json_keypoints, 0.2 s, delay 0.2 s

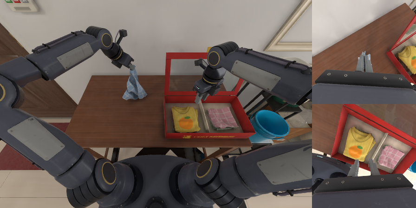R 381 -209 218, 0 0 -100, 49 -87 0, 30. L 570 132 257, 42 -31 -85, -62 -79 -1, 2. Base. Head 0 54. Camera 45 0 649, 58 0 -81, 0 -100 0
{"right": {"points": [381.6, -208.2, 337.7, 368.8, -187.0, 217.6, 393.5, -230.6, 217.7]}, "left": {"points": [519.7, 169.8, 359.3, 562.8, 123.8, 256.6, 576.3, 141.1, 256.9]}, "base": [0.0, 0.0, 0.000], "head": [0.001, 0.948]}

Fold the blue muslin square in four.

{"right": {"points": [381.5, -208.0, 337.7, 368.8, -186.8, 217.6, 393.5, -230.4, 217.8]}, "left": {"points": [467.9, 190.2, 403.7, 528.0, 150.9, 307.0, 536.6, 169.0, 307.1]}, "head": [0.003, 0.948]}
